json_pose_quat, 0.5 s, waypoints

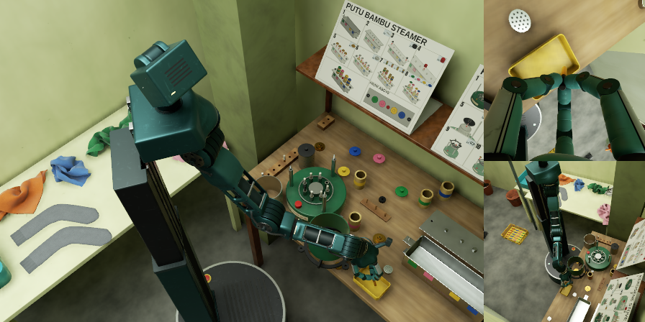R 530 -250 92, 22 -36 -91, -52 -83 20, 3, tips 0 -12 150, 7 4 149, -8 5 149. Base. Camera 111 -838 1648, 5 61 -79, 97 -22 -11
{"arm": {"position": [0.530, -0.250, 0.092], "rotation": [0.148, 0.944, -0.252, 0.156], "gripper": 0.003, "thumb": [0.000, -0.012, 0.150], "index": [0.007, 0.004, 0.149], "middle": [-0.008, 0.005, 0.149]}, "base": [0.000, 0.000, 0.000]}

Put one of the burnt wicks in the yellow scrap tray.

{"arm": {"position": [0.533, -0.249, 0.066], "gripper": 0.000, "thumb": [0.000, -0.002, 0.145], "index": [-0.004, -0.002, 0.142], "middle": [0.004, -0.002, 0.142]}}
